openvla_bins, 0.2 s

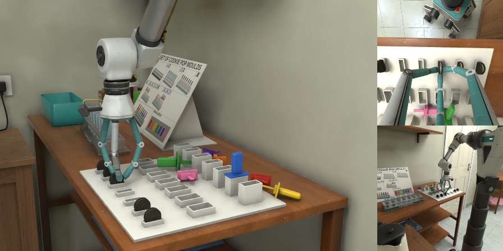R -167 121 1083, 0 97 24, 3 -24 97, 9, tips 0 -9 199, 10 6 200, -10 6 199. Base. Camera 419, 0 -97 -25

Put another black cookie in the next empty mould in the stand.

128 123 126 128 128 128 0 128 128 128 128 127 128 128 128 128 128 128 128
